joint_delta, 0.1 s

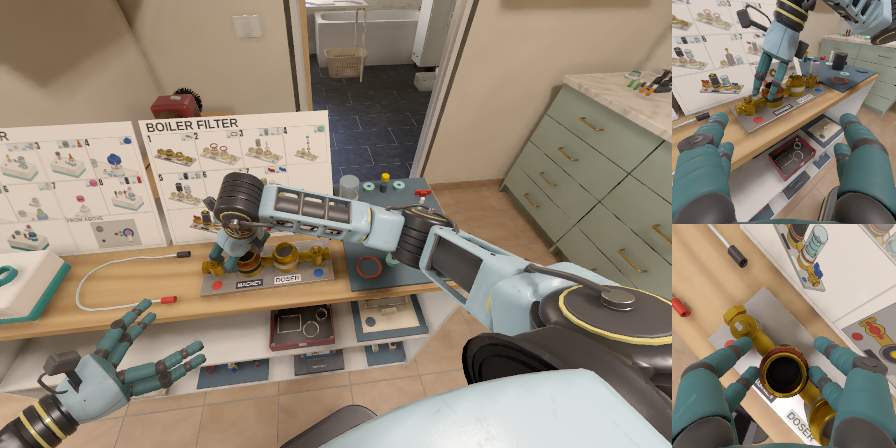R joints 55 17 -62 95 -136 89 -55, 521 3 63, 33 17 -93, 47 -88 1, 63, tips 19 -40 131, 19 39 131, -19 35 131, -19 -36 131. L joints -28 17 15 135 83 -66 30, 380 147 99, 50 -81 -31, -85 -52 0, 112, tips 19 66 131, 19 -66 131, -19 -66 131, -19 66 131. Torso joints 698. Base. Head -27 49. Camera 122 -35 546, 59 -30 -75, -45 -89 0

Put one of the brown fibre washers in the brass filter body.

R502500502501502502500514t500494500i500507500m500504501r500496501 B500500500
